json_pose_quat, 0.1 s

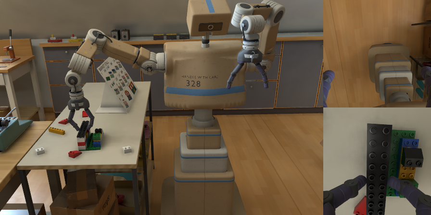R 310 -582 78, -1 4 -100, -11 99 5, 31, tips 0 -24 145, 0 23 146. L 388 128 292, 0 0 -100, 0 -100 0, 126, tips 0 75 146, 0 -74 147. Base. Camera 1529 -171 666, -93 -4 -38, -3 100 -3
{"right": {"position": [0.310, -0.582, 0.078], "rotation": [0.003, 0.057, -0.998, -0.022], "gripper": 0.031, "thumb": [0.000, -0.024, 0.145], "index": [0.000, 0.023, 0.146]}, "left": {"position": [0.388, 0.128, 0.292], "rotation": [0.001, -1.000, 0.000, 0.001], "gripper": 0.126, "thumb": [0.000, 0.075, 0.146], "index": [0.000, -0.074, 0.147]}, "base": [0.000, 0.000, 0.000]}

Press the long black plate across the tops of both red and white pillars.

{"right": {"position": [0.309, -0.583, 0.089], "rotation": [0.000, 0.057, -0.998, -0.011], "index": [0.000, 0.024, 0.146]}, "left": {"position": [0.388, 0.128, 0.293]}}
